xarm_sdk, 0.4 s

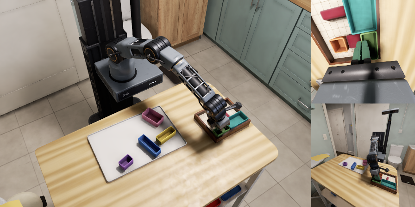R 651 196 916, 4 32 -95, 100 -2 3, 2. Base. Camera 1104 -433 1930, -54 34 -77, 53 85 0
arm.set_servo_cartesian([651.5, 196.2, 915.9, 177.9, -18.9, 89.7])
arm.set_gripper_position(14)
base.move(0.0, 0.0, 0.0)

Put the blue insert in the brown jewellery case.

arm.set_servo_cartesian([651.5, 196.4, 914.6, 178.0, -19.0, 89.7])
arm.set_gripper_position(123)
base.move(0.2, 0.0, 0.0)
